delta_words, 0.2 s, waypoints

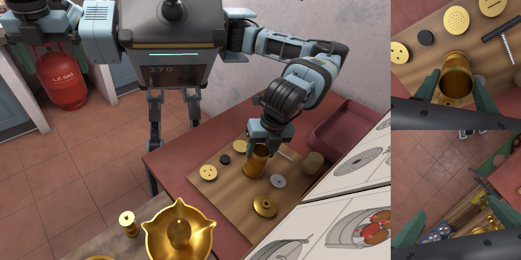R -314 305 469, 0 100 0, 99 0 11, 110. L 213 518 393, -1 100 -1, 100 1 6, 56. Base. Camera 628, 3 74 68, 100 -5 0

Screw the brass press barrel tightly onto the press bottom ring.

R right 1 L right 1 down 4 away 1 cw 29 close 10 B500500500
